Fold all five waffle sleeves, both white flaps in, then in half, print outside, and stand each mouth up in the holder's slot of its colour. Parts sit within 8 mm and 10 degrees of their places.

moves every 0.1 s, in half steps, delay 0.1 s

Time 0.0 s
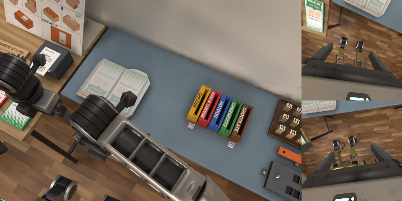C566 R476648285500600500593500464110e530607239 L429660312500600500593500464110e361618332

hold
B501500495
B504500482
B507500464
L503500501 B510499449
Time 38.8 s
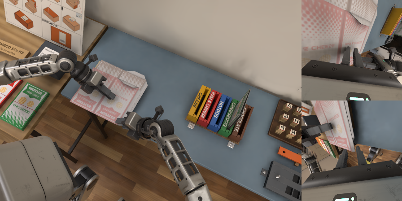C566 R469718326434567534560574470027e534675242 L462717351563572471564431467010e357683352

R496492505
R497486504e501486502
R498484505e497482504
R499484510e498492505
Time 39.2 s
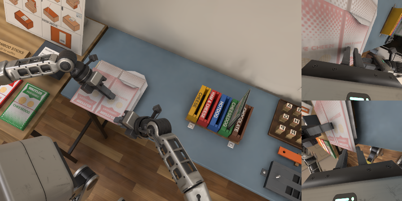C566 R469717326434567534560574470027e533673242 L462717351563572471565431467010e357683352

R502490517e495500507
R511494533e489504517
R520496548e484504529
R525498557
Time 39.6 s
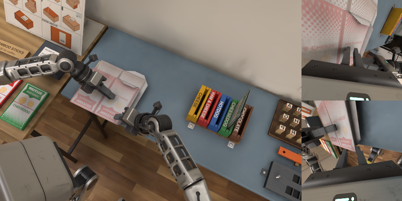C566 R470715331434568533560574469027e532673246 L462717351563572471564431467010e357683352

R524498560501502502494
R517502548
R510502538501500502494
R501506527
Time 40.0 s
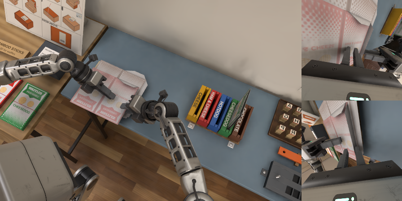C566 R475714341434567534560574469018e527675253 L462717352563572471565431467010e357683352

R493508516500500500495
R488508511
R489514509
R492526502
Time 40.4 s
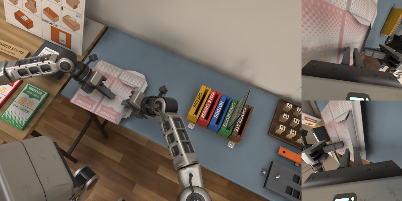C566 R473715344434567534560574470013e526675255 L462717352563572471565431467010e357683352

R495540496 L498534496
R499546494 L499518498
R498548492 L498498501
L488482507
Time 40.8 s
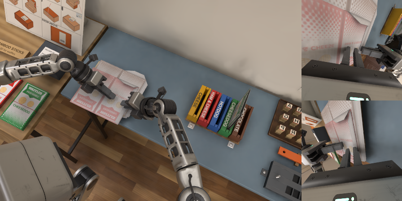C566 R473717344433565536559576471010e526678254 L462717352562573471566432467012e358682352

R498546492 L470472512500500504520
L449472503503500510500
L431478488506502515523
L419484481508502518500
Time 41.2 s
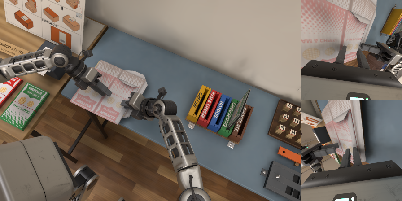C566 R473717344433565536558576472010e527678254 L454711352557577472569436466047e351679350

L413488479508502518516
L411498483507502517500
L412506489506502515500
L428518498503502510500
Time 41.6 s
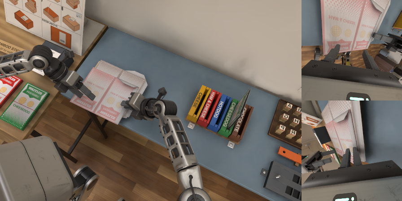C566 R473717344433565537558576472010e527678254 L435709348547585477576448462070e338675343

L451528506
L476522506
hold
hold
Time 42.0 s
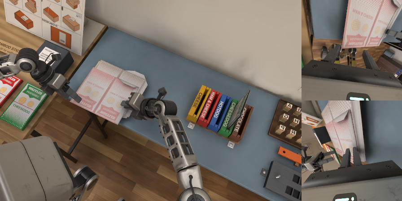C566 R473717344433565537558576472010e527678254 L425713348545587477577450461070e333675339

hold
hold
L502504504
L503504505
hold
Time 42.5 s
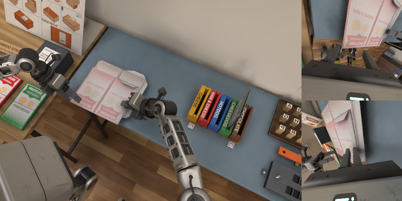C566 R473717344433565537558576472010e527678254 L426713348544587477577450461070e333675340

hold
hold
R499540494 L506516499
R497534495 L513530495500498500500
R498532496 L517528493
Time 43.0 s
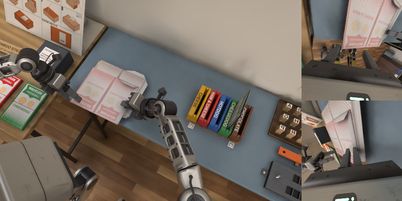C566 R473717344433565536558576471010e527678254 L426715348544587477577450461070e334676340

L518516495
L511500496
L506488499
L504474500497500495500
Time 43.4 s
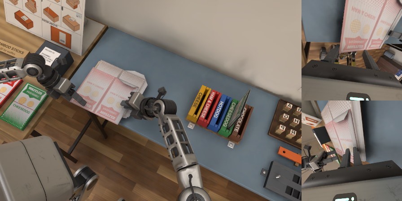C566 R473716344433565536559576471011e526677254 L429717346545587478577450461070e335676341

L509462500494500489500
L516442496492500486500
L525428491491500484500
L537426484491500484500e517488514
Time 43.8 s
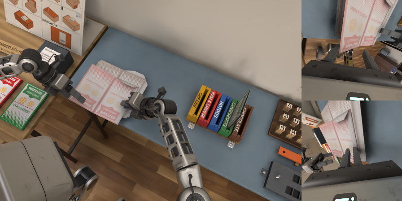C566 R473716344433566536559576471011e526677254 L432706345551582474573443463070e335675341

L548432480492500486492e528488521
Re497506504 L555446476493500488500e536492524
L557464475493500488488
L561482473492500486500
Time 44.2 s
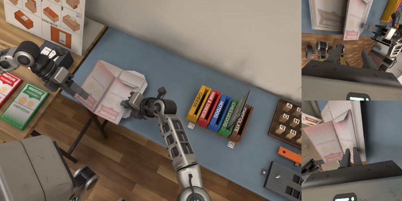C566 R473717344433565536559576471010e526677254 L442693340559575470567434467051e342673346

L562498472491500484487
L561516473493500483500
L558528477494500485488
L556540481494500489500
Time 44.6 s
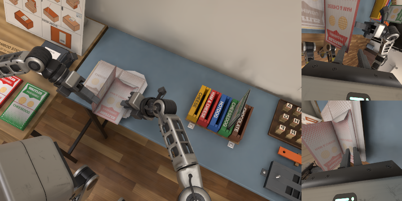C566 R473716344433566536559576471011e526677254 L455693334567566466559425470026e349676350

L550546491495500491492
L532554521
L512560551499500498492
L495554569
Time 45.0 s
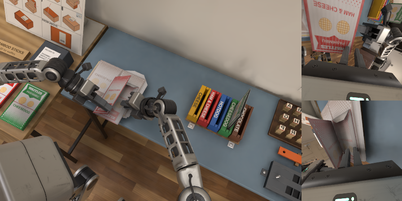C566 R473716344433565536559576471011e526677254 L463703335570562465555421472009e354681351

R498530496 L486542574500500500491e491506496
R497514499 L485532563
R495500503 L487526546
R499492503 L491518525
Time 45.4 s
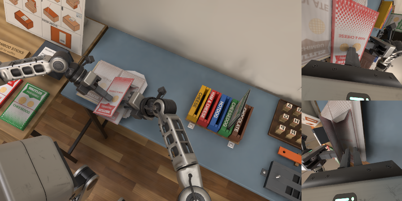C566 R473716344434566535559575470012e526676255 L461712349570562464555421472000e352683350

R508488493500500500500 L496508509
R529482461504500507500 L502506499
R542482431506498515512 L504508495
R525488429511498524500 L506514494
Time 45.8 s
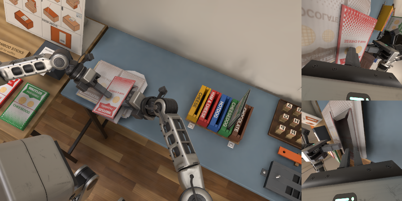C566 R476713339432564535557577471013e531677247 L460714351570562464555421472000e352683350

R497494445514498529523 L505518497
R479500454515500531500 L502530499
R474502462516500532513 L499542498
R471508477516500532500 L496542497
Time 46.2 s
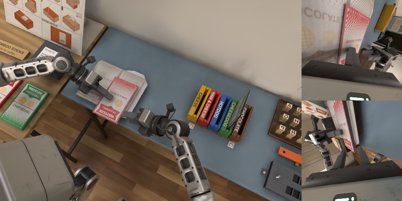C566 R475712327420545541540590480050e536688233 L461717350571561465554421472000e353685350

R476512493515500531500 L495548496
R485510502508500518500e487550493
R496504505502500508500e493524499 L495546496
hold
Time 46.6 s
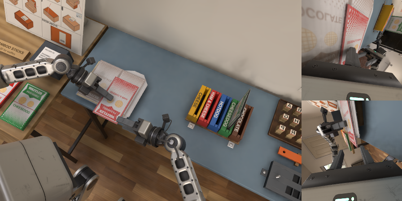C566 R471713325414526544524596488051e533698230 L461718350573559465551419472000e352685350

hold
R480508513e491516512 L496530497
R459514525499502498500e482524526 L497516499
R456514524e483516528 L500504500
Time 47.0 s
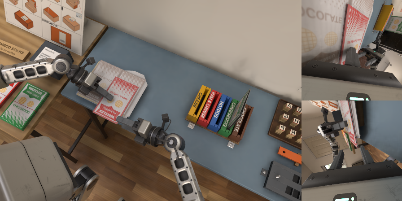C566 R468714326414526544523597488051e532701233 L461717350572559465552419472000e352685350

R467508518500500500460e489506522 L498490501
R481502511500500500460 L491472505500500504500
R491492505500500500464 L486460508
L489470506
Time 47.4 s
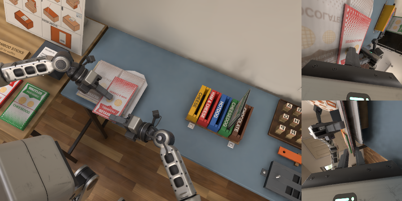C566 R462714330414526544523597489005e530702237 L460713351570561464555421473000e352683350

R500502500 L496490502
hold
hold
hold
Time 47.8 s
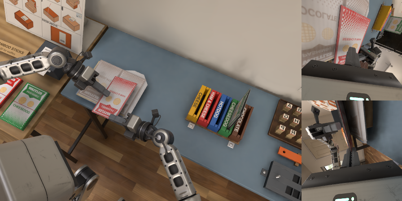C566 R462714330414526544523597489004e530702237 L459711351570562464555421472000e351683350

hold
L499500498
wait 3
R504480498495508507500 L462480519
R508456498490518515500 L431464536500500500510
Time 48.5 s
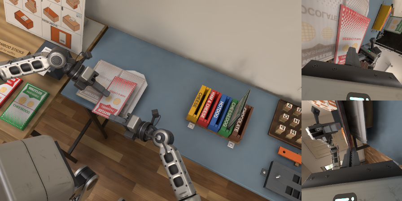C566 R462714330414525545522597488004e531701236 L458710351570562464555421472000e349682349

R524426498488528523500 L441464542501500502506
R543414499487536530500 L471476539502500504497
R559410499487542535500 L490484540502500504500
R569416501487542535500e525456443 L498490542502500504504
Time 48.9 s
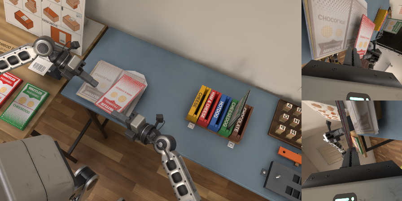C566 R468698329423515562500597476004e536695226 L448703360570563465556422472004e346680348

R580424504489542534500 L506494544502502504500
R587432504492542534500 L513496543502502504503
R591438504493542536500 L519500542502500504500e539496517
R596442504493542536500 L522502540502500504503e538492515
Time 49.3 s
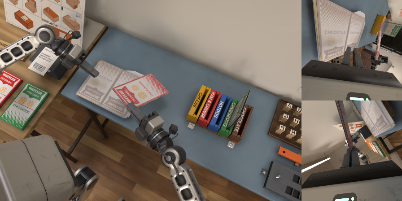C566 R486682330444503583467591474004e539686215 L449702370568565465558424470008e353679351

R599448505494542535500 L526504538503500505500
R599452505495540537500 L529506536
R599456505498538538500 L532506533502500504500
R599460505499538539500 L533508530502500504505
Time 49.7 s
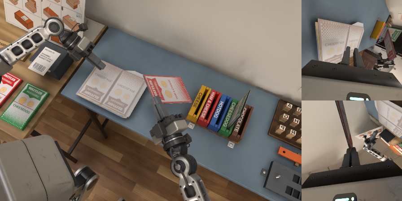C566 R507670331471495596437576485004e540675208 L455703378566567466560426469011e364679354

R597466506500538541500 L536510528503500505500
R594472505500538541500 L539512524
R591480504503536542500 L540512519502500504500
R588484502503536542500 L541514516502498504505
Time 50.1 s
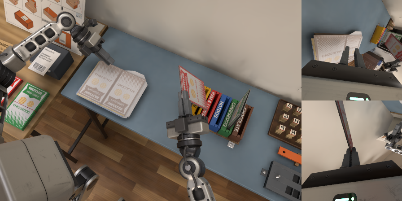C566 R528663331501490599416553506004e540669206 L463705383563570466562428468016e375679356

R580492504504534544500 L543514511505500504500
R574498505504534544500 L542514506
R565510505504532544500 L541512500502500504500
R555518504503530542500 L537512496502498504504
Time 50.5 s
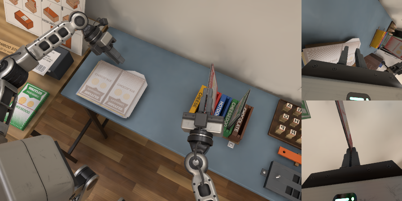C566 R545662332529492595408523530004e540667209 L472708385561572468564431467021e386678356

R536520503501524536500 L530510492502500504500
R520518503501518527500 L521510493502500504500
R508512502501510513500 L511504496
R503504501500504504500
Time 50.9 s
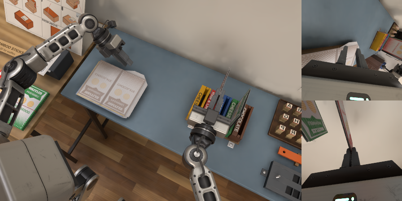C566 R552666333545500589411500545004e540667213 L478710384559574469566433466025e390678356

hold
hold
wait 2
R497498499
R496496497
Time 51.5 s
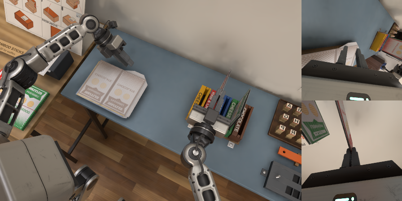C566 R552666333546500589411500546004e540667213 L478710384560574469566433466025e390678356

hold
hold
hold
R501510497504500498500
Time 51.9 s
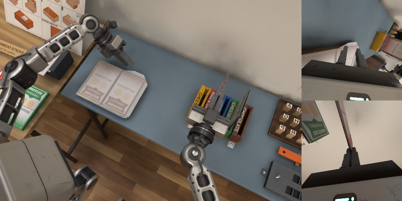C566 R552666333546500589411500546004e540667213 L478710384560574469566433466025e390678356

R498518496505500497500
R498528496
R499534498
R500544500
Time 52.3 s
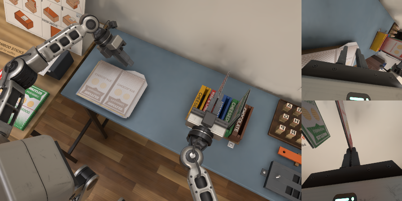C566 R551671332546498589411500546004e540671212 L478710384560574469566433466025e390678356

R500546500
R500542500
R500534500
R500520500
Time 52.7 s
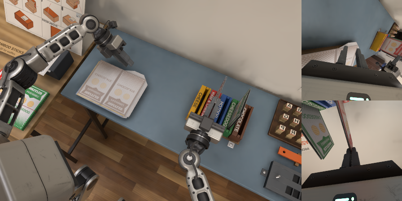C566 R551680332546498589411500546004e540676213 L478710384560574469566433466025e390678356

R500510500500500500518
hold
hold
hold
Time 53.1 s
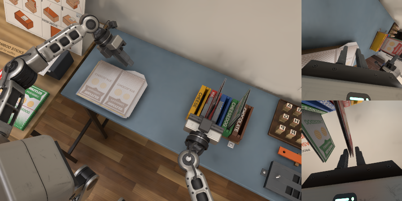C566 R551681332546498589411500546022e540677213 L478710384560574469566433466025e390678356

hold
hold
hold
R500498500
R499488498
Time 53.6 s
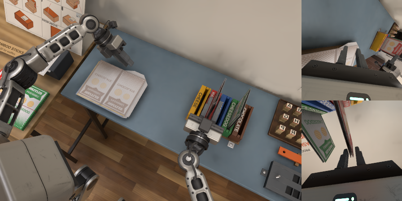C566 R551681332546498589411500546022e540677213 L478710384560574469566433466025e390678356

R496468493
R490450490502496495500
R481440490503488485500
R464440497503478473500
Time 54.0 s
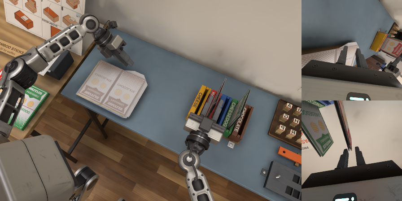C566 R550674330544496590410502544022e540673210 L478710384560574469566433466025e390678356

R441446505502470462500
R421462514499464457500
R408484519495460457500
R403504524493460458503
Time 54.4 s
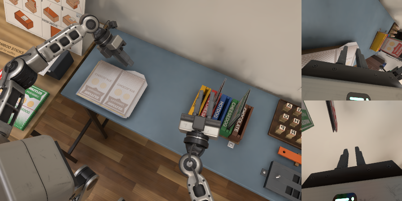C566 R536664332519487597407528522022e540671208 L478710384560574469566433466025e390678356

R403518526493460458500
R401526527493460458500
R403534526493460458500
R407540526493460458500
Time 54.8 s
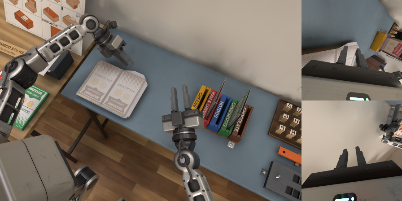C566 R515668338486492599418557493025e540672215 L478710384559574469566433466025e390678356

R411546524493460458500
R412548523493462458500
R417550523495462457500
R423552522496462456500
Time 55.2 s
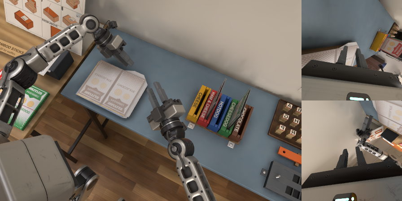C566 R496678343458506590445578469025e539675226 L478710384559574469566433466025e390678356

R428554519496462456500
R432554517496462456500
R438554516496462456500
R446556514496462456500
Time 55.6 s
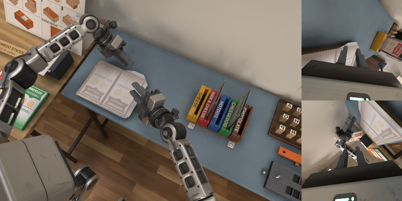C566 R480690348439526575484589457025e535677239 L478710384559574469566433466025e390678356

R451554511496462456500e471486559
R458554507496462456500e468480559
R466552505496462456500e466482558
R474552503495462457500e462482555 L500504500
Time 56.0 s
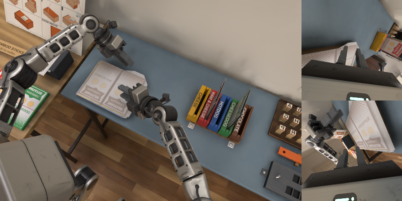C566 R470702350432549555526586456025e528674252 L478710384559574469566433466025e390678356

R480550502492462456500 L501506502
R488544500492466461500 L502512504
R495534498495474471500 L506518506
R499526498497484481500 L506520506
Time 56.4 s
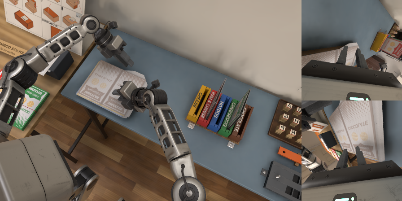C566 R467711350438571534561571464025e520670263 L478712384559574469566433466025e391679355

R501522497 L506520506
R501528497 L506518506
R499540494 L505512504
R499536494 L502508504
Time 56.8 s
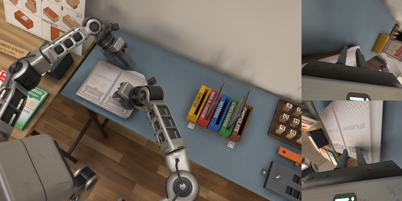C566 R467716350440574531566567466024e519672263 L480716385559574469566433466025e393680355

R499536494497500499503
hold
hold
hold
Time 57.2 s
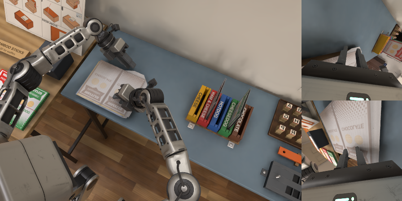C566 R467716350440573533566568468024e520672263 L480716385560574469566433466025e393680355

hold
L512516498
L523528492
L526526490
L519512494
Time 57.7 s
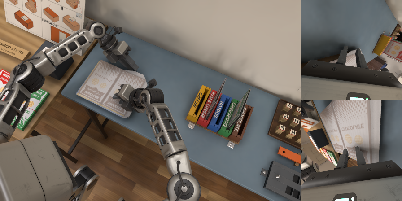C566 R467716350440573533565568468024e520673263 L483720384559574469566433466025e396682354

L511498496
L504490500
L504484500
L507482496
